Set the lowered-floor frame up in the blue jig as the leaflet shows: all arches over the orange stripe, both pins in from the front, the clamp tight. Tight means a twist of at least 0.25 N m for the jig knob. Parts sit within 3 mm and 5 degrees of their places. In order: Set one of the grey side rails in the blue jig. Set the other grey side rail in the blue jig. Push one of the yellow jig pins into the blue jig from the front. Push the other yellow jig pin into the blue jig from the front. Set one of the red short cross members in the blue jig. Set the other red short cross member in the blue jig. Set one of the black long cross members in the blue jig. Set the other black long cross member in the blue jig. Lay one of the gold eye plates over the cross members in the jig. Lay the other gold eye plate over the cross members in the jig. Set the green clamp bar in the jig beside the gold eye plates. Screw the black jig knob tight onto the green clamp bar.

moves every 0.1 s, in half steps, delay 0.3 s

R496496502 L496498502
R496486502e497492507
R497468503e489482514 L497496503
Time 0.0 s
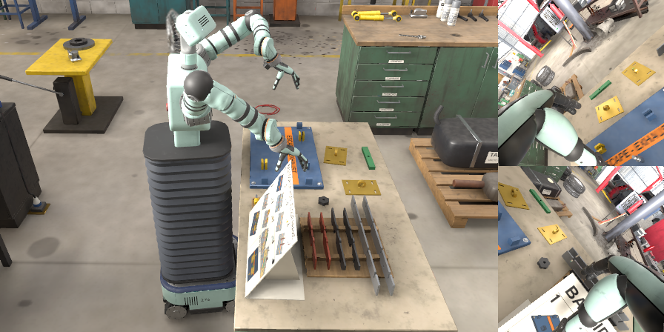C535 R541731577500600501599500512081t513490603i518589604m503590605e464640555 L542698682500600500401500487081t513510603i518411604m503410605e507650753

R499446502e473482511
R499428502e458494502
R487418500e441502496
R470414496e425512491
R452418489e414522489
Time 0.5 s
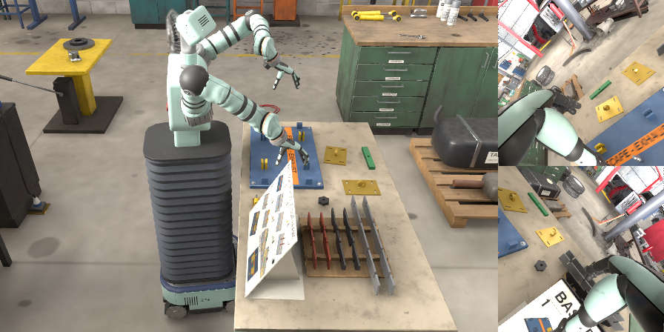C535 R541722577500600500599500512081t513490603i518589604m503590605e461636558 L542698682500600500401500487081t513510603i518411604m503410605e507649753

R436430484e405532493
R432442486e410538497
R436452487e425554491
R448462489e445570476
R462470490e468576469
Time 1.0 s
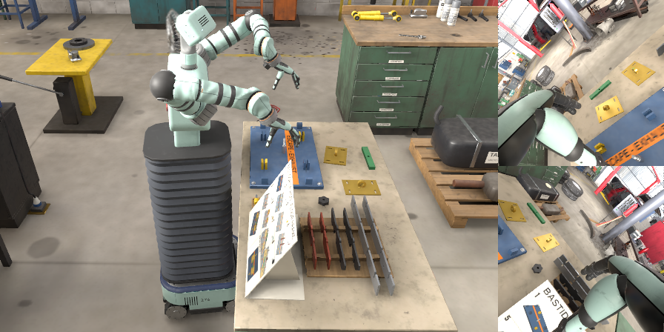C535 R530702574501600501599499513081t513490603i518589604m503590605e438640557 L542698682500600500401500487081t513510603i518411604m503410605e507650753

R477482494e486554476
R490492497e498524490
hold
hold
hold
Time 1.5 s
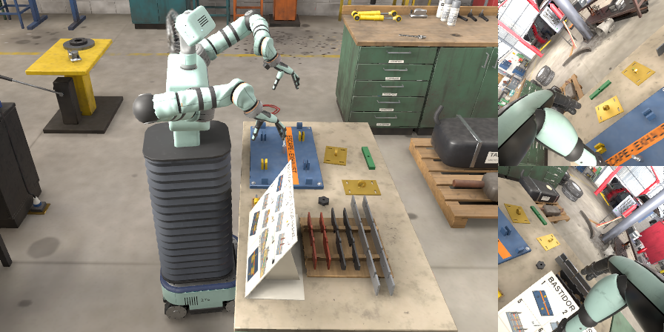C535 R519694571501600501599499513081t513490603i518589604m503590605e425657552 L542698682500600500401500487081t513510603i518411604m503410605e507650753

hold
R496496502 L497498500
R495494503
hold
Re501508496
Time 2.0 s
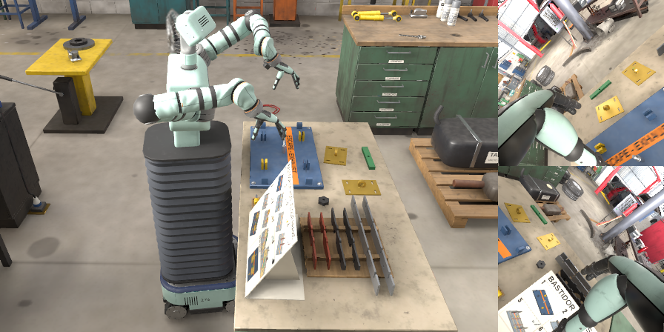C535 R519694572500600500599500513081t513490603i518589604m503590605e425658552 L542698682500600500401500487081t513510603i518411604m503410605e507650753

hold
hold
L496480502
L496466502
L496462502
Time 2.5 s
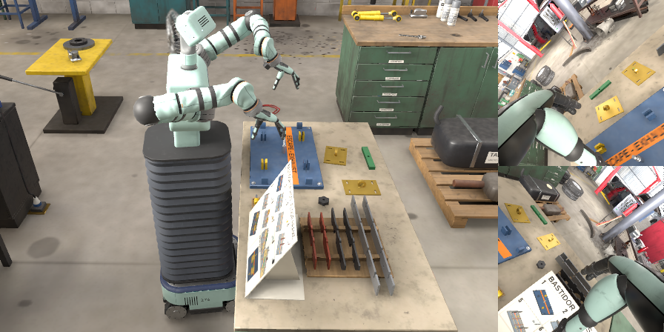C535 R519694572500600500599500513081t513490603i518589604m503590605e425659551 L542699682500600500401500487081t513510603i518411604m503410605e507650753

L499466502
L497478503
hold
hold
L499498502
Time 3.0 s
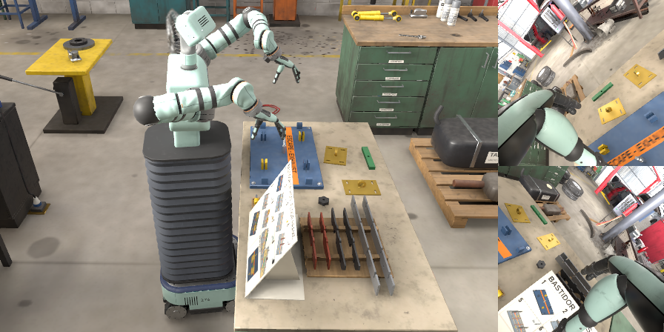C535 R519694572500600500599500513081t513490603i518589604m503590605e425659551 L542691682500600500401500487081t513510603i518411604m503410605e505646753

B500499499
B499494492
B498483478
B496471462
B493461449
R495504478 B492454440
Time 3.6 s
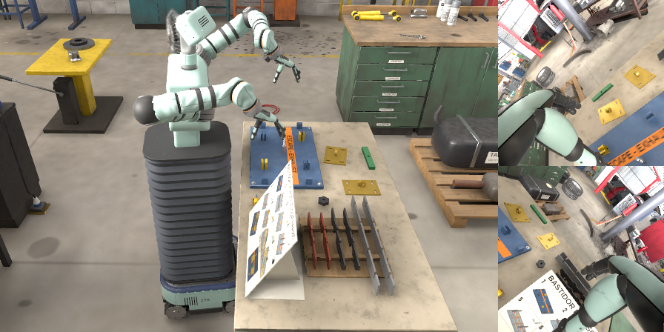C535 R518694571500600500599500512081t513490603i518589604m503590605e424659550 L542691681500600500401500488081t513510603i518411604m503410605e505646751

B491450434
B491449432
B491450434
B492455441
B494464452
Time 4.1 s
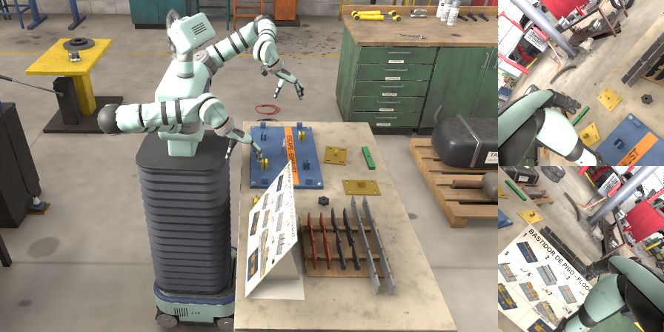C535 R494694534500600501600500492081t513490603i518589604m503590605e398659534 L540691637500600500400500508081t513510603i518411604m503410605e518645715

B496473465
B498484480
B500493490
B506492486
B513483473
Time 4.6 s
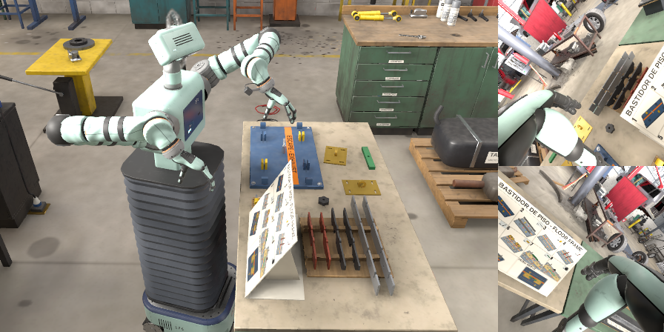C535 R463694503500600501596500472081t513490603i518589604m503590605e369658523 L529691595500600501404500528081t513510603i518411604m503410605e524646677

B518474458
B523466445
B527459437
B528456433
B528456432
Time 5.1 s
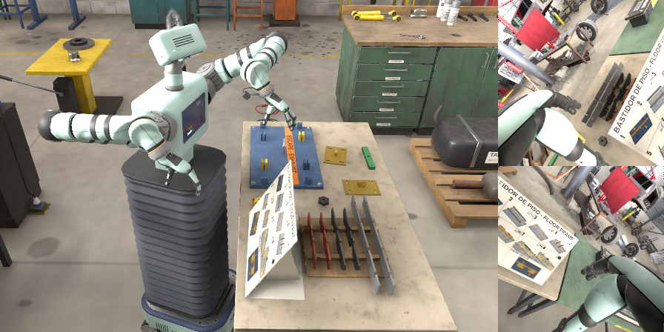C535 R454692496500600499593500463081t513490603i518589604m503590605e362659520 L528690581500600499407500537081t513510603i518411604m503410605e530646657

B526459436
B523464443
B519472455
B513481469
B507490485
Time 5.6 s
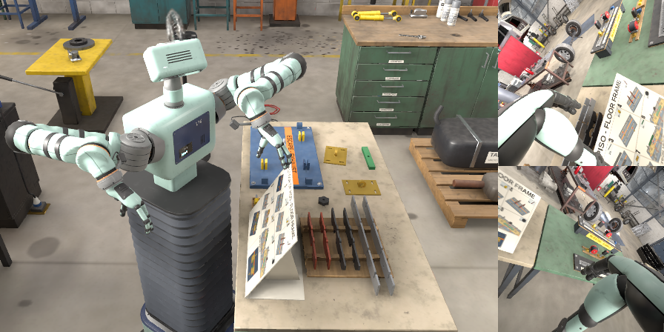C535 R426694462500600501581500441081t513490603i518589604m503590605e344659514 L519691526500600501419499559081t513510603i518411604m503410605e540645605

hold
hold
hold
hold
hold
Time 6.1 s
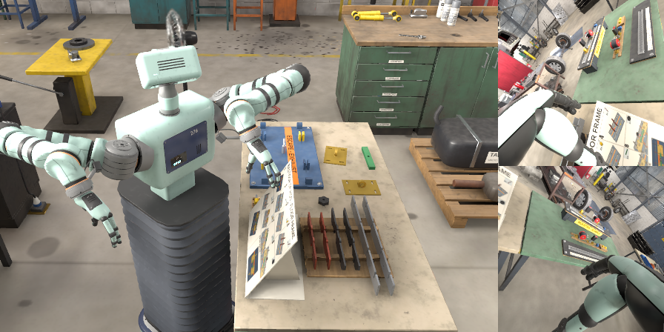C535 R413694454500600501574500433081t513490603i518589604m503590605e336659513 L511691508500600500426500567081t513510603i518411604m503410605e542645585

hold
hold
hold
hold
hold
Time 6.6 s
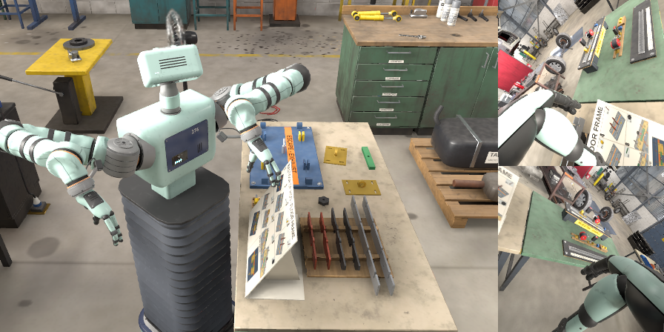C535 R413694454500600501574500433081t513490603i518589604m503590605e336659512 L512691509500600500426500567081t513510603i518411604m503410605e541646584

R500504503e501508498 L500506503e489486504
R500520500e499530494 L500520500e476474511
R500532500e499554492 L500532500e473482511
R499532502e499564489 L499530502e476492511
R499522504e499556489 L499520504e476490511
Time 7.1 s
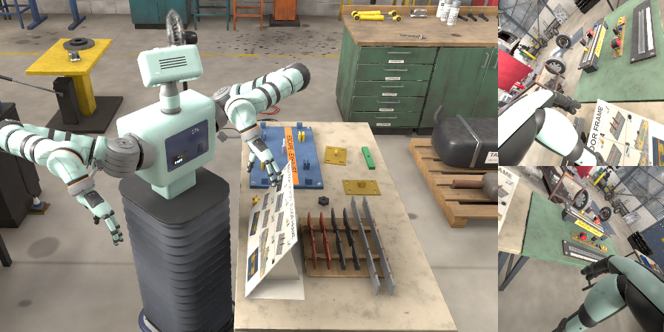C535 R413694455500600500574500433081t513490603i518589604m503590605e336659512 L512692509500600500426500567081t513510603i518411604m503410605e540644585

R501504506e498532493 Le478482511
hold
hold
L499496504
hold
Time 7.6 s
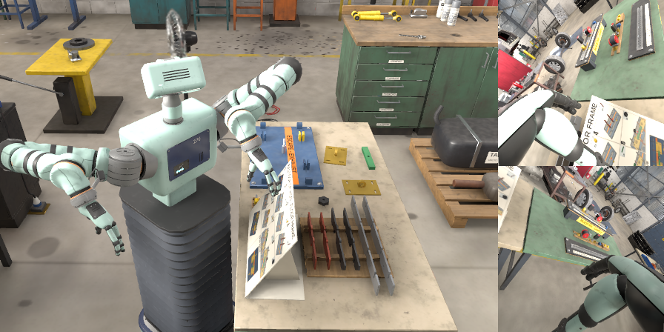C535 R413702454500600500574500433081t513490603i518589604m503590605e336673510 L512699509500600500426500567081t513510603i518411604m503410605e534640588

L503500503t500497501i500503501m500503500
L519510508500496500500t500492501i500509501m500509500
L537522515500492500500t500488501i500511501m500512500
L555532521500488500500t500488500i500512500m500512500
L570540525500484500500t500489500i500510500m500512500
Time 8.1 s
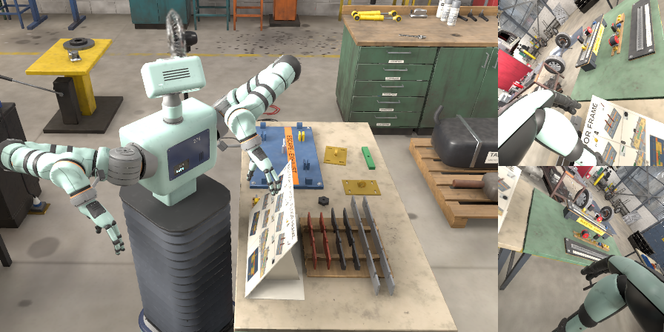C535 R413701455500600500574500433081t513490603i518589604m503590605e336673510 L512698509500600500426500567081t513510603i518411604m503411605e534640588

L580548528500482500500t500489500i500511500m500512500
L587552529500482500500t500487500i500511500m500512500
L589554530498482499500t500488500i500511500m500511500
L587554532498480499500t500494499i500503499m500502499
L587552532501480498500t501482496i500511497m500506498
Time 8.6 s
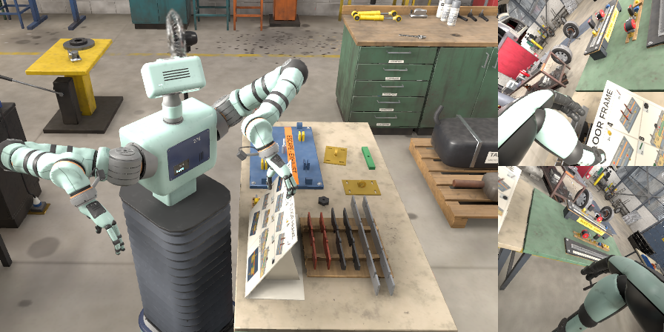C535 R413701455500600500574500433081t513490603i518589604m503590605e336673510 L528709514500600500418499557051t513493605i518430606m503430605e541646593

L589552530501480498500t500498500i500502500m500502500
L589552530498480499500t501492498i500507499m500504500
L587552532498482499500t502482493i499514496m500509498
L587552532500482500500t500505501i500498501m500500501
L589554530500480500500m500497501
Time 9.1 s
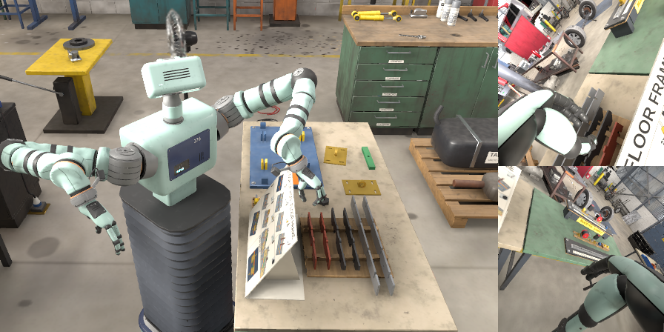C535 R413701455500600500574500433081t513490603i518589604m503590605e336673510 L553724522500600501409499541020t513475603i518443604m504440604e550657600

L587554529500480497500
L587552529500482497500
L588552528498482499500
L587554529498480499500i500499500
L587554529498480499500
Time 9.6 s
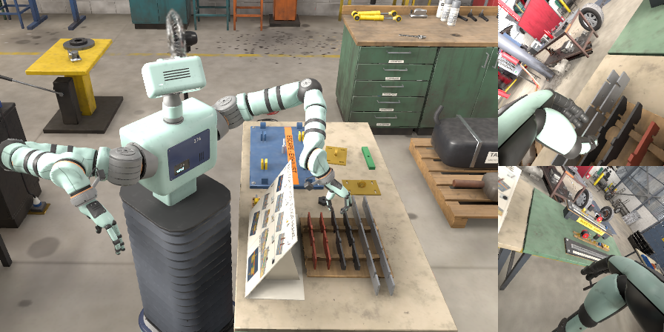C535 R413701455500600500574500433081t513490603i518589604m503590605e336673510 L578740530499600501403499523025t513479604i518442605m503441605e556668605

L581556527498482499500
L559560519500488497500
L532560511500494497500e503540477
L512552504e501530480
L502540501
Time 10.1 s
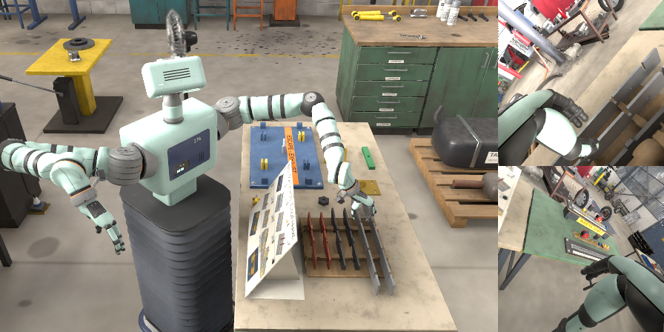C535 R413701455500600500574500433081t513490603i518589604m503590605e336673510 L602756537499600500400499505028t513481604i518440606m503440605e559680604

L497520500
hold
hold
hold
hold
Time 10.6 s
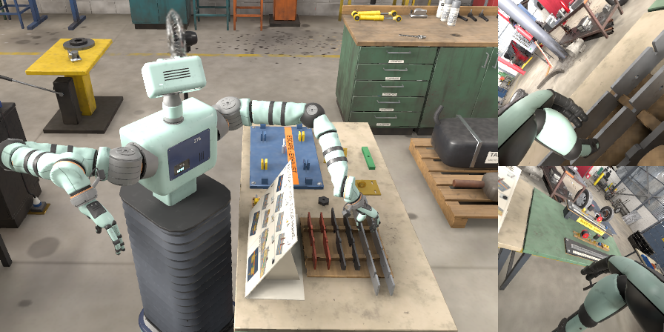C535 R413701455500600500574500433081t513490603i518589604m503590605e336673510 L607769539500600501400500503028t513481604i518440606m503440605e559688600

hold
L499496502
L499494502
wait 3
Le502516510
Le505536522
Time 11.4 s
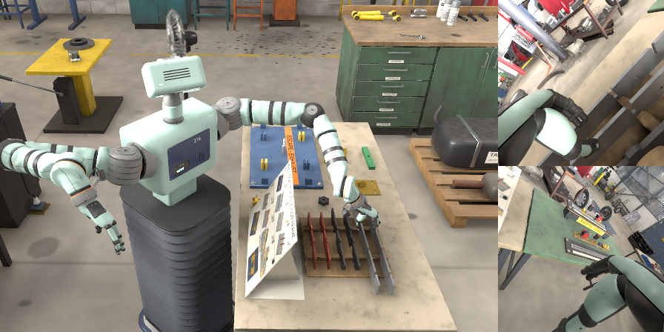C535 R413701455500600500574500433081t513490603i518589604m503590605e336672510 L607769538500600500400500503028t513481604i518440606m503440605e559688600

Le506554528
Le503560528
Le500562523
Le495564522
Le492566517
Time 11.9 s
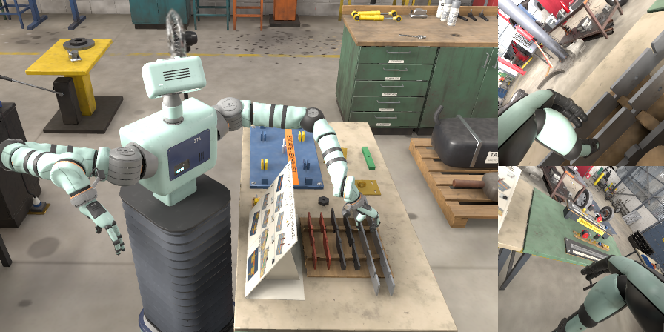C535 R413701455500600500574500433081t513490603i518589604m503590605e336673510 L607769538500600501400500503028t513481604i518440606m503440605e560695604

Le488568511
Le483568505
Le480570499
Le477570494
Le472570487
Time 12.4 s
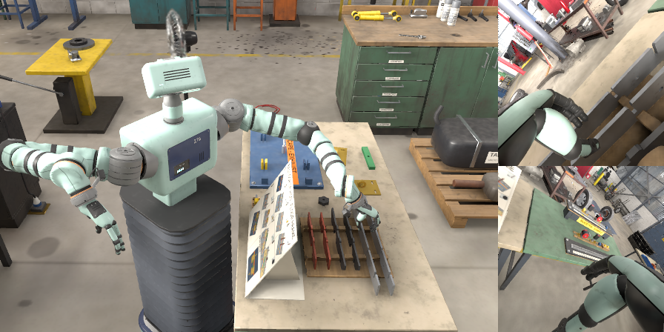C535 R413701455500600500574500433081t513490603i518589604m503590605e336673510 L607768538500600500400500503028t513481604i518440606m503440605e559712609

Le467566481
L497498500e465560477
Le478536482
hold
hold
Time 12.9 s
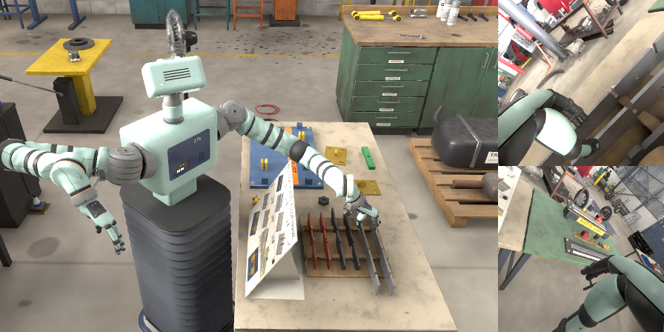C535 R413701455500600500574500433081t513490603i518589604m503590605e336673510 L607768539499600500400499503028t513481604i518440606m503440605e552731607

hold
L499512504498498499500
L501528508
L501536508
L501540506500498500500
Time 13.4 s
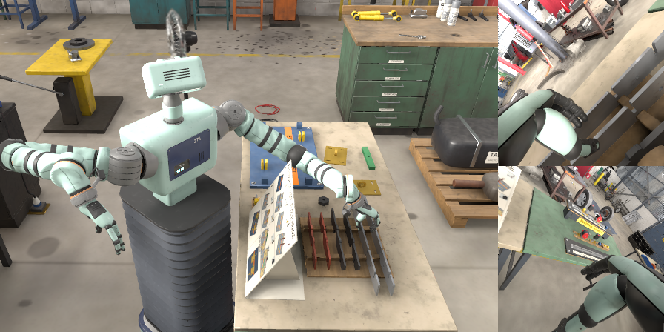C535 R413701455500600500574500433081t513490603i518589604m503590605e336673510 L607769539500600500400500502028t513481604i518440606m503440605e549735605

L499534504
L500524503
L499510502
hold
L499498502
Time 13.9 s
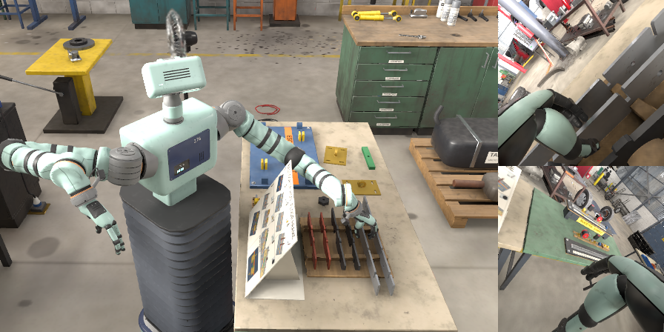C535 R413701455500600500574500433081t513490603i518589604m503590605e336673510 L607779540500600500400500501028t513481604i518440606m503440605e547738606

hold
Lt500494500i500505500m500506500
Lt501480498i500512499m500511499
Lt501479497i500512498m500512499
Lt501483496i500513497m500512497
Lt502486496i500510497m500508498
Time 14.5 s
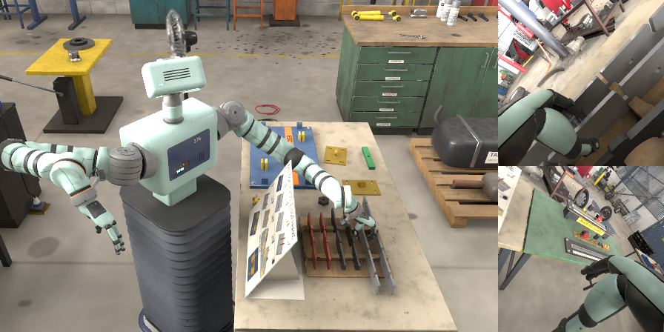C535 R413701455500600500574500433081t513490603i518589604m503590605e336673510 L607780540500600500400500501026t513480604i518441606m503441605e547739606

Lt503481492i499513496m501513495
Lt504474488i499513495m501513494
Lt504472485i498515493m501514492
Li498516492m500515491
L500498503m502516490
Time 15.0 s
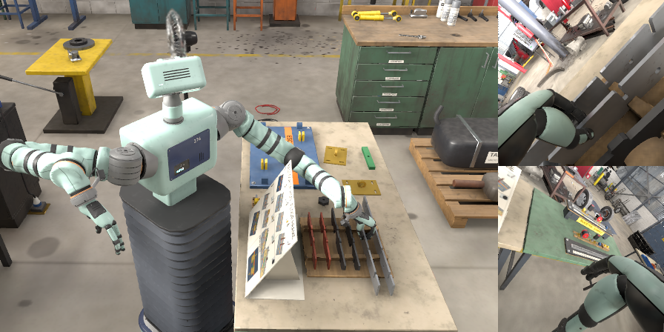C535 R413701455500600500574500433081t513490603i518589604m503590605e336673510 L607780540500600500400500501001t514466604i518453605m504453605e547739606

Li500516492m503515490
hold
hold
L499490502
L499480502
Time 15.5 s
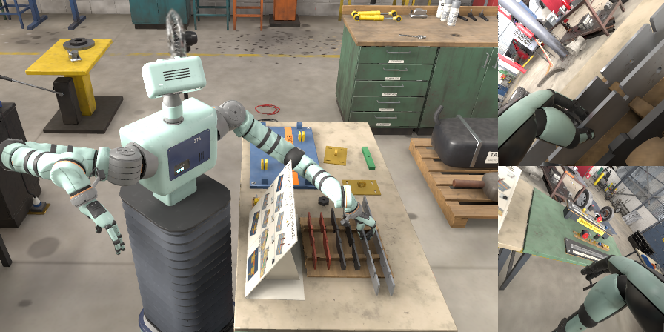C535 R413701455500600500574500433081t513490603i518589604m503590605e336673510 L607780540500600500400500501000t514467604i522455604m502454604e547739606

L499468502
L499454502
L497438503
L496420505
L492418519
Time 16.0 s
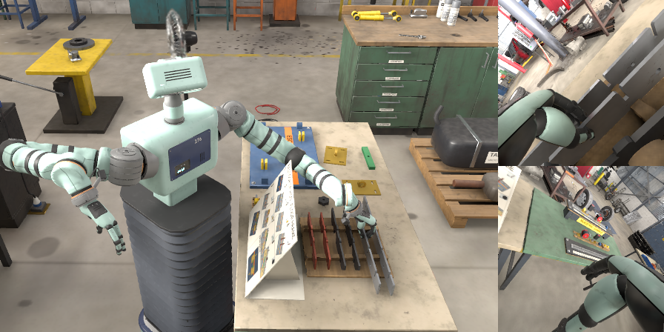C535 R414701455500600500574500433081t513490603i518589604m503590605e336673510 L607777540500600500400500501000t514467604i520454604m503454604e547739606

L490426535e510486529
L488432547e510488539
L486436556e506492543
L482448573e501498560
L478460588500502500500e494500577
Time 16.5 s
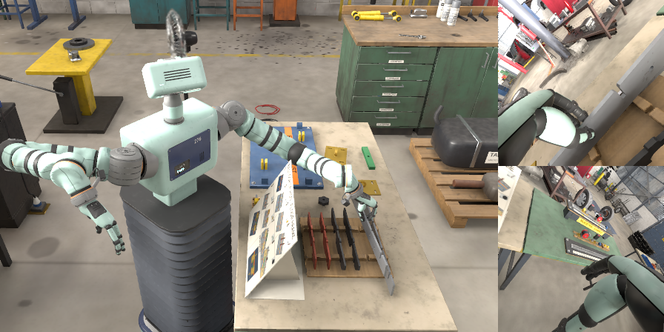C535 R413701455500600500574500433081t513490603i518589604m503590605e336673510 L606760545501600500400501501000t515467605i520454604m503455603e550735610

L475472598e485502588
L473482604500500503500e479500593
L474488605e473494597
L473490604e468490597
L471492603502502501500
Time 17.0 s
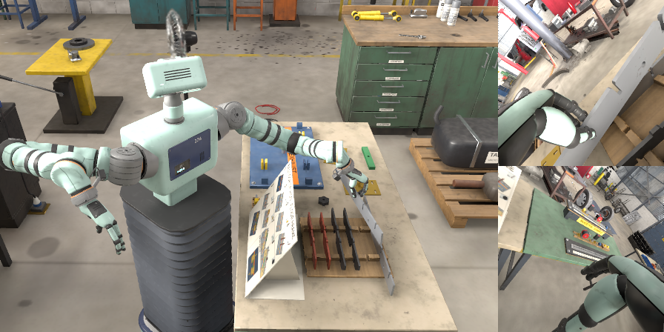C535 R414701455500600500574500433081t513490603i518589604m503590605e336673510 L601751564501600499400501502000t516467605i520454604m503456603e548735629

L468492603
L464490602
L460492601503500503500
L456492599e428504570
L453490596502500501500e420512561
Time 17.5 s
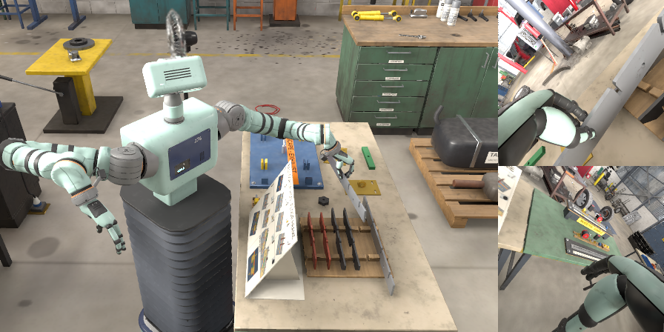C535 R414701455500600500575500433081t513490603i518589604m503590605e336673510 L594751593500600499400500503000t516467605i520454604m503456602e537733656

L447492594e412510558
L441492589502500501500e409506552
L435490587
L434490585502500501500
L431492583
